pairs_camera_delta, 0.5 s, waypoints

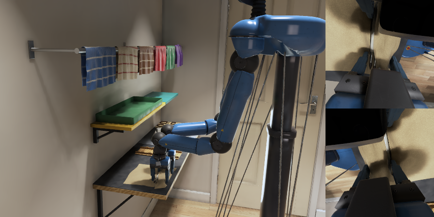R 16 344 1620, -5 99 12, -96 -8 26, 64. L -13 367 1519, 2 95 32, 96 7 -26, 65. Base. Camera 1468, 2 -98 -22

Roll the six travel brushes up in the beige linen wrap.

R: position x=-1 y=-1 z=+1 rotation rx=-0.5 ry=+0.0 rz=-0.2 grip=-7 | L: position x=-1 y=+0 z=+0 rotation rx=-0.2 ry=-0.1 rz=+0.4 grip=-8 | base forward=+0 left=+0 turn_left=+0.0
